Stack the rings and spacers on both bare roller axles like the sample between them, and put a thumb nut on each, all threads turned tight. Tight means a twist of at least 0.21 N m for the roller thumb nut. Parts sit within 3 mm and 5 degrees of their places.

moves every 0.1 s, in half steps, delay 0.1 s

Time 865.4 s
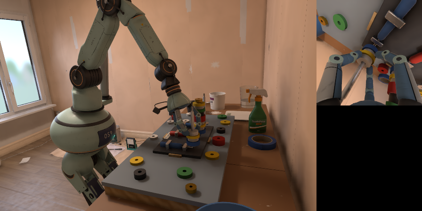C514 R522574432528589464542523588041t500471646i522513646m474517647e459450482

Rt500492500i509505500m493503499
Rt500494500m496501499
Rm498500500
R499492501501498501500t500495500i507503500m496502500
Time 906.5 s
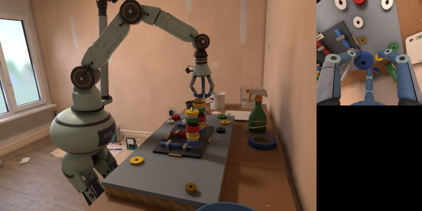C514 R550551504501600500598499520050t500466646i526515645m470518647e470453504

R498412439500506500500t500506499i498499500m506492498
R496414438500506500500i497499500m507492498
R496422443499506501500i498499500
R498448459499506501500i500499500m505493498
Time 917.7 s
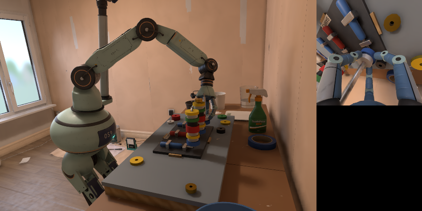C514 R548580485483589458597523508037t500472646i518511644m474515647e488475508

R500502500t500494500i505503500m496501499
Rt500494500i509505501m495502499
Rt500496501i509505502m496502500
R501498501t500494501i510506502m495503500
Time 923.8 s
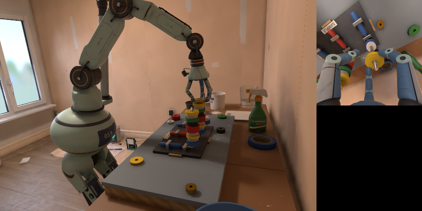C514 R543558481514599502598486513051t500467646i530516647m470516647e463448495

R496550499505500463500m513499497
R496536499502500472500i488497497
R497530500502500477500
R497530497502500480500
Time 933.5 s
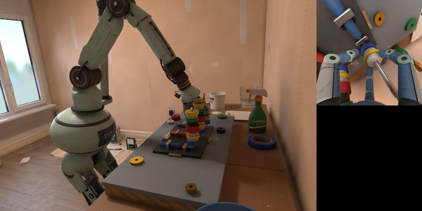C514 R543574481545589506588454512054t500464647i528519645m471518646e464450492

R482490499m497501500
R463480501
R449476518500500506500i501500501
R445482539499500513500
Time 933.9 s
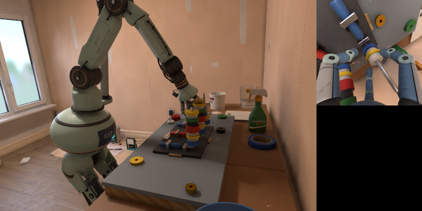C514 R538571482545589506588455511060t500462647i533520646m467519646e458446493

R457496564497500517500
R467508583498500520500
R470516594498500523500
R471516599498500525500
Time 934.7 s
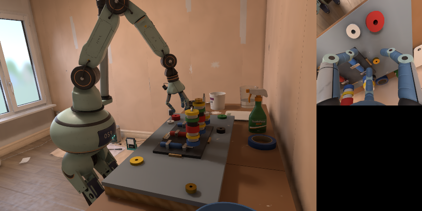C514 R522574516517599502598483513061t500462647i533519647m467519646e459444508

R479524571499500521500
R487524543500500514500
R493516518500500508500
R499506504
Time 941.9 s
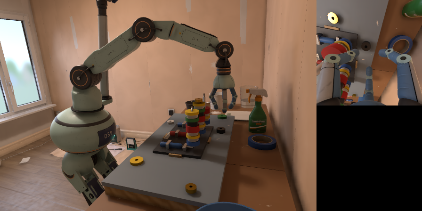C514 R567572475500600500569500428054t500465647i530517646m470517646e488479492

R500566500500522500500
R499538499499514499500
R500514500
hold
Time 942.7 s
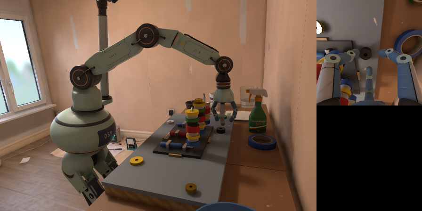C514 R568581475500600499561499421054t500465647i530517646m470517646e490483491

R501546499
R501538499
R500524500t500505500i496498500m504498500
R500512500
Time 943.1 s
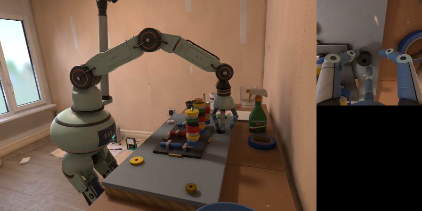C514 R568590475500600499561500421053t500465647i530517646m470517646e492488491

Rt500505500i496498500m504498500
Rt500501500i500499500m501500500
Rt500504499i496497499m504497499
Rt500507498i492495497m508494497
Rt500506498
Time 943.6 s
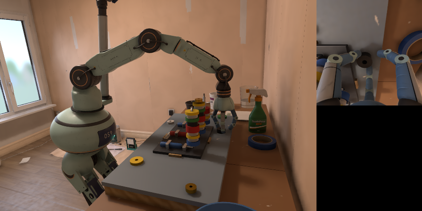C514 R568591475500600499561499421043t500470647i524514646m474516646e492489491

Rt500507498i494497498m508494497
hold
R500490500m506493498
R500472500m506492498
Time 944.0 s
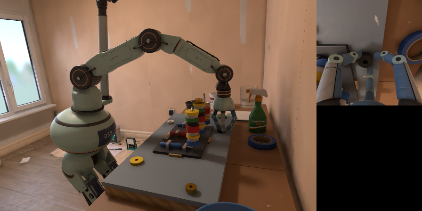C514 R568591475500600499561499421036t500472646i518510644m476517646e492489491

R500446500
R501420501
R501404501
R501400499501500501500m505491497
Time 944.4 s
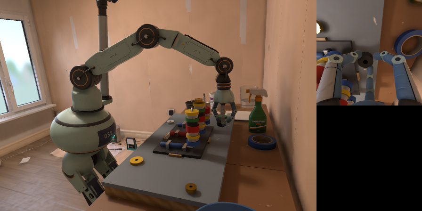C514 R568577475500600499561499421035t500472646i517510643m476517646e489480492

R499400499501498501500
R496404501500496500500
R485408510500482500500
R464416520500462500500
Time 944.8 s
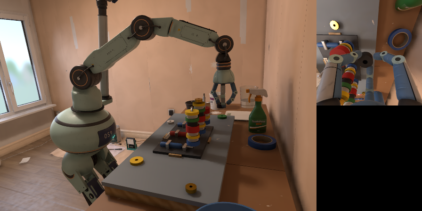C514 R567558475500600500562499422036t500472646i517510643m476516646e485474492

R447426529500446500500
R438432535499438501500
R440448534500434503500
R450472529501432501500
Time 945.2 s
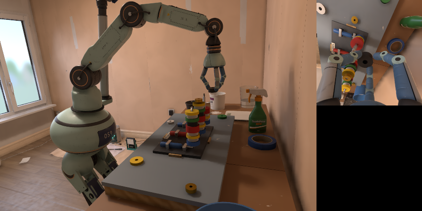C514 R557541481501600499586499449036t500472646i517510643m476516646e474458496

R465500519501440501500
R482522510500454500500
R496528504500472500500
hold
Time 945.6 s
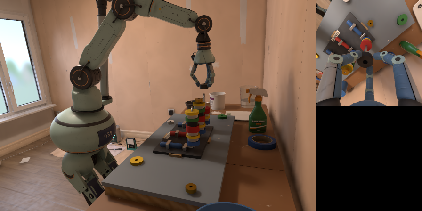C514 R549541485501600500600499493036t500472646i517510643m476516646e467452498

R500504500
hold
hold
R499504496m505491497
R496510493
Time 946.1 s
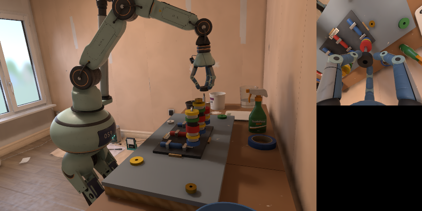C514 R549542485501600500600499495036t500472646i517510643m476516646e468452498

R496516496
R499520499
R500532500
R500544500
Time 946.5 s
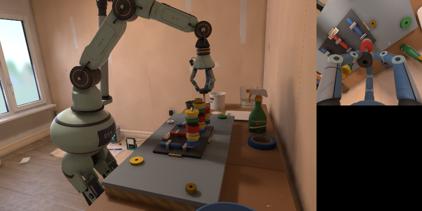C514 R548546484501600500600499495036t500471646i517510643m475515646e469453497

R500552500
R500556500
R497552500
R497542500t500505498m505493498
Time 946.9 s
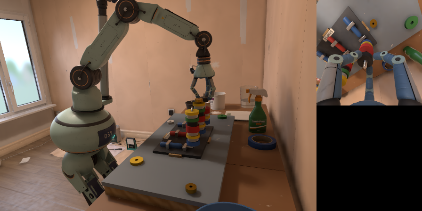C514 R548556484501600500600499495036t500472646i517510643m475515646e471456497

R499524499t500501499m502497499
R500512500t500499500i501501500m499500500
Rt500496500i503502500m497501500
Rt500495500i505503500m495502500
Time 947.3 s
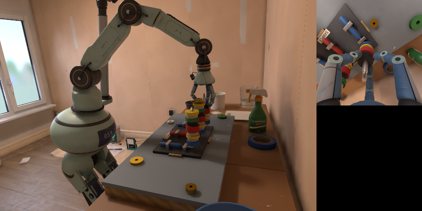C514 R548562484501600500600499495038t500471646i517510643m474517646e474458496

Rt500493500i510506502m493503500
R500500500t500496500i510506502m496501500
R500498500t500496500i510506502m497501500
R503490503
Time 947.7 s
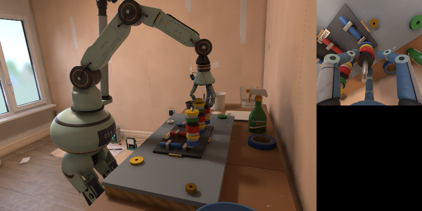C514 R548562484501600500600499495054t500464646i527516645m468519646e473458496

R509482511i504502501
R525494532
R540512550
R551528563i501500500
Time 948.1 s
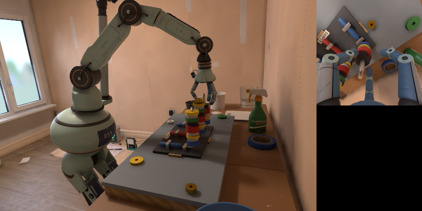C514 R552560489501600500600499495060t500462646i532519646m467519646e476460499

R555538570
R555540570
R558540570
R558540570
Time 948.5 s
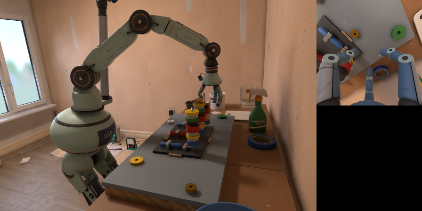C514 R562567502500600500600500495060t500462646i533519646m467519646e484469504

R555542570
R553544568
R549544561
R535538545
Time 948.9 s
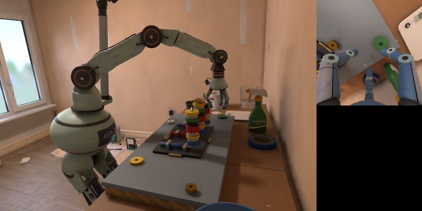C514 R576577519500600500600500495060t500462646i533519646m467519646e495490514

R520530525
R509516508
R503506503
hold
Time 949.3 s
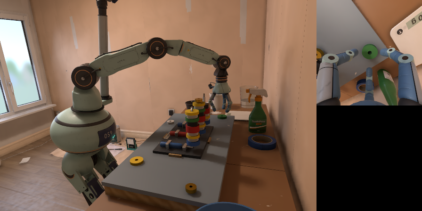C514 R580582524500600500600500495060t500462646i533519646m467519646e497496516

hold
R501522499
R503544497
R503544497
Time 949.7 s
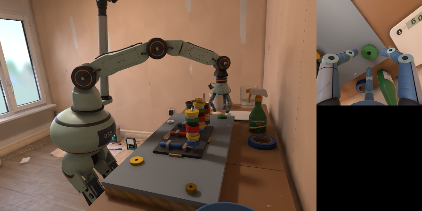C514 R580586524501600500600499495060t500462646i533519646m467519646e498499516

R501530499t500505500i495497500m505497500
R500516500t500511500i490494500m510494500
R499508499t500511500
Rt500502500i496498499m504497499
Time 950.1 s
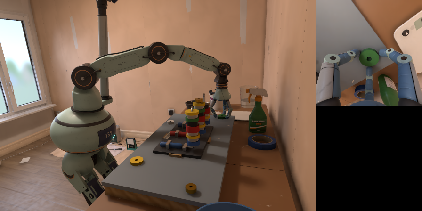C514 R581592523501600500600499495046t500469646i527515646m473516647e498502516

R500502500t500504498i493496497m508495497
Rt500505498i492496497
hold
R500498500i493497498
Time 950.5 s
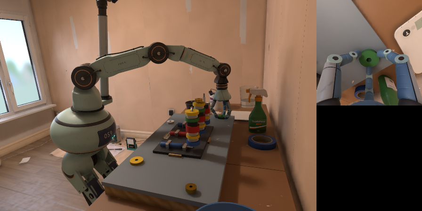C514 R581592523501600500600499495043t500470646i526514646m474515646e498502516

R499482499
R494462494
R484440479
R471426464
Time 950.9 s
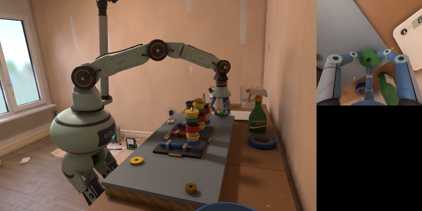C514 R579585521501600500600499495043t500470646i526514646m474515646e497495514

R461422451
R455428446
R454430441
R454430441
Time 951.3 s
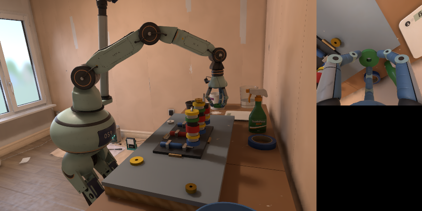C514 R571570511501600500600499495043t500470646i526514646m474515646e490480510

R454430441500500503500
R454430441
R452430440
R452430440
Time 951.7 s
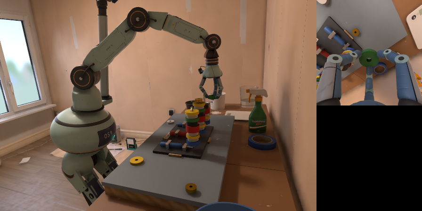C514 R559553497501600500600499495043t500470646i526514646m474515646e478461502

R454430441
R455434443
R460454450
R468480461
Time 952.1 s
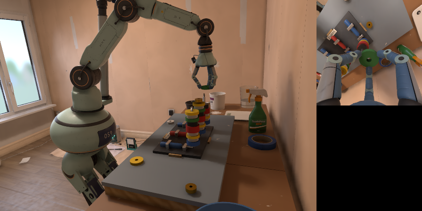C514 R550541486501600500600499495043t500470646i526514646m474515646e469453498

R481508476
R493526490
R499522499
R500510500
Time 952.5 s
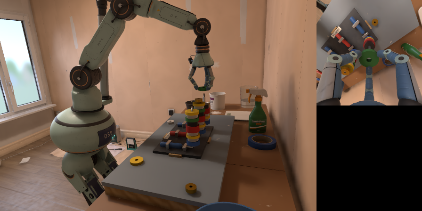C514 R547543482500600500600500495043t500470646i526514646m474515646e467451496

hold
hold
R503512503
R501526504i494496498m508496497
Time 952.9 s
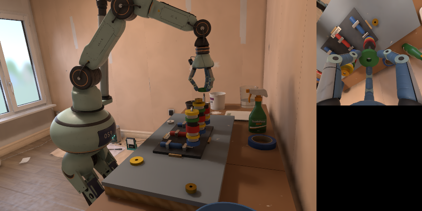C514 R547544482500600500600500495043t500470646i526514646m474515646e467452496

R500536503
R500542500
R500552500
R500554500t500504499i495498499m505497499
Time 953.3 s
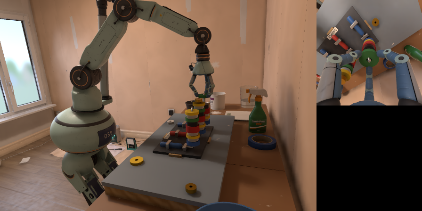C514 R547552482500600500600500495043t500470646i526514646m474515646e469453496

R500536500t500501500i498499500m502499500
R499516501t500499500i501500500m499500500
Rt500497500i503501500m498501500
Rt500495500i504502500m496502500
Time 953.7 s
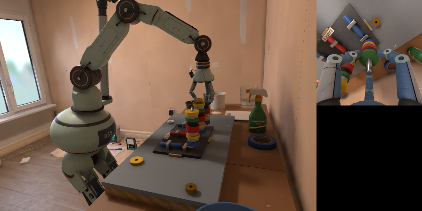C514 R547559482500600500600500495046t500469646i527514646m473516647e472456496

Rt500494500i505503500m495503500
Ri504503500
R500498500
R500484500500498500500
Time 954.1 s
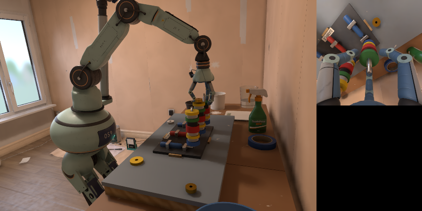C514 R547558482500600500600500495057t500463646i532517646m468518647e472456496

R501464499500496500500t500503500i497499500m503498500
R501436499500494500500t500502500
R500416500500492500500i498500500m502499500
R493420507500490500500t500502500i497499500m503498500
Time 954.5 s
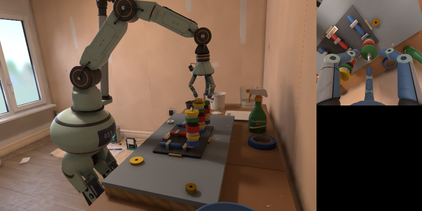C514 R547546482500600500600500500053t500465646i530517646m470517647e468452496

R483442514500488500500t500501500i499500500m501500500
R468484530500488500500t500502500i497498499m504498499
R451528545500490500500t500500501i501500500m499500500
R443552550500490500500
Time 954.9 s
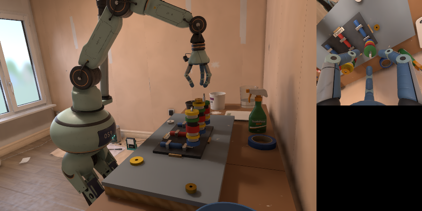C514 R540542488501600500600499508049t500467646i528516646m473516646e461446499

R440558553500490500500
R439558555500490500500i500500501
R439558555501490501500
R439560555500490503500
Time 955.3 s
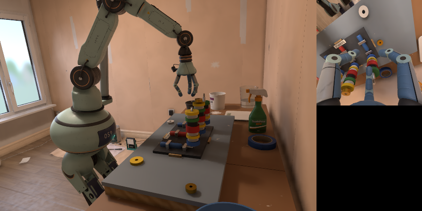C514 R527555500501600500599499516051t500466647i529517647m471516646e456443503

R440558553500490500500
R439558555500490500500
R439558555501490501500
R448564548501490501500
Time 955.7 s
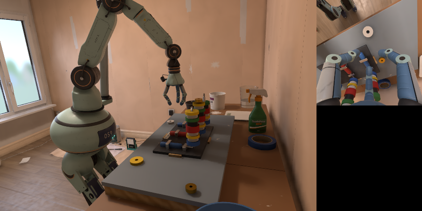C514 R514568512500600500597500523051t500466647i529517647m471516646e455442507

R460570536500490500500
R475564520500492500500
R489552509501494501500
R499530501
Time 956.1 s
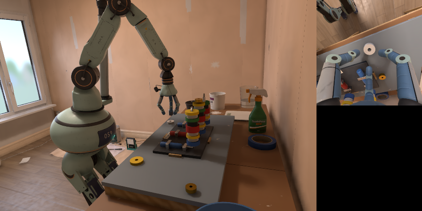C514 R508581518500600500596500530051t500466647i529516647m471516646e462446509

hold
hold
hold
R500500500
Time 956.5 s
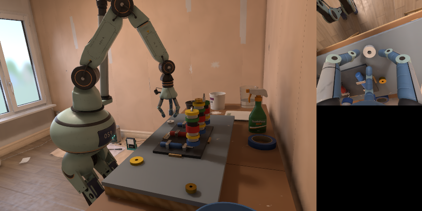C514 R508582518500600500595500530051t500466647i529516647m471516646e463447509

hold
R500510500
R500532500
R501544501
R501540501
